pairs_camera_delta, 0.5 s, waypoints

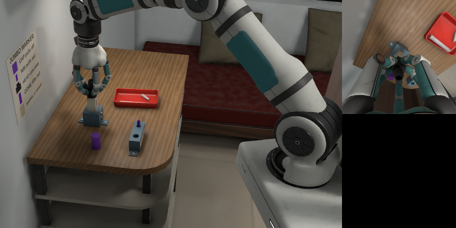R -243 -78 1304, -5 82 57, 90 28 -33, 24, tips 0 -20 146, 19 -6 147, 12 16 146, -12 16 146, -19 -6 146. Camera 813, 5 -82 -57

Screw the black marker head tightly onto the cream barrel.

position x=-1 y=+0 z=-1 grip=+4 thumb thumb_x=+0 thumb_y=-2 thumb_z=+0 index index_x=+2 index_y=+0 index_z=+0 middle middle_x=+2 middle_y=+2 middle_z=+0 ring ring_x=-2 ring_y=+2 ring_z=+0 little little_x=-3 little_y=-1 little_z=+0
